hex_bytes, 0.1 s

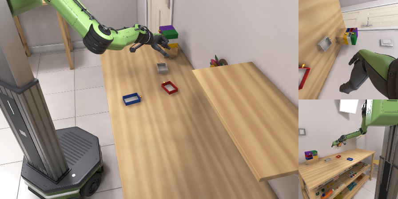R 91 696 1200, 77 62 -13, 13 6 99, 49, tips 15 3 124, 15 91 125, 6 44 74, -10 40 66. Base. Camera 895, 0 65 76, 100 1 0

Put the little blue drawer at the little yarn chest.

84F7988298F787D8F07CC800800800800800800800800800800800800800800800
